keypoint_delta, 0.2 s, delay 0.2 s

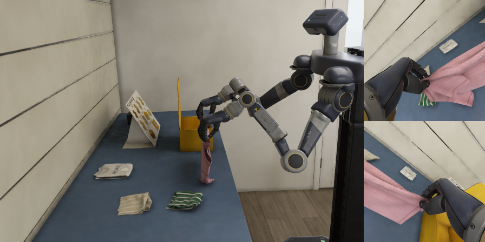R 84 497 1672, -31 95 1, -95 -31 1, 0, tips 16 41 123, 21 57 125, 4 55 125, -13 52 122, -28 54 109. L 80 497 1404, -31 95 0, 95 31 -1, 2, tips 16 -40 123, 21 -57 125, 4 -56 125, -13 -50 122, -28 -52 109. Base. Camera 728, -1 29 96, 100 4 0

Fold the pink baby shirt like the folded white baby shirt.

R477532501488496500489494500t500508497i500493498m500499500r500500500 L477532500486496500495497500t500489496i500508497m500504499r500500500l500500500 B500500500
